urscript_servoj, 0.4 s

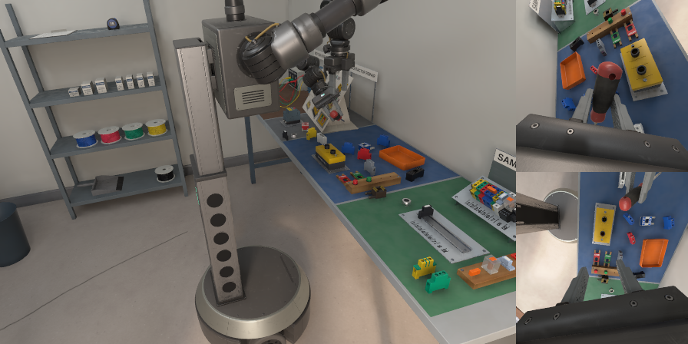R joints 118 9 -102 121 -68 20 -87, 398 -55 331, 0 0 -100, 94 34 0, 50. L joints 71 46 -96 119 -31 -15 23, 472 98 164, 24 -67 -70, -76 32 -56, 32. Torso joints 823. Base. Camera -192 -1201 698, 19 86 -48, 96 -26 -8
servoj([2.0646, 0.1492, -1.7855, 2.1172, -1.1954, 0.3479, -1.5102]) # right
rq_move(140) # right
servoj([1.2418, 0.8006, -1.6805, 2.0761, -0.5430, -0.2669, 0.4091]) # left
rq_move(181) # left
set_torso([0.823])
set_base([0.000, 0.000, 0.0000])

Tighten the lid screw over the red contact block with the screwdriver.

servoj([2.0482, 0.0064, -1.7717, 1.9857, -1.1953, 0.3607, -1.4923]) # right
servoj([0.9461, 0.9297, -1.5882, 2.2211, -0.0754, -0.1956, 0.6234]) # left
rq_move(255) # left
set_base([0.000, 0.000, 0.0004])
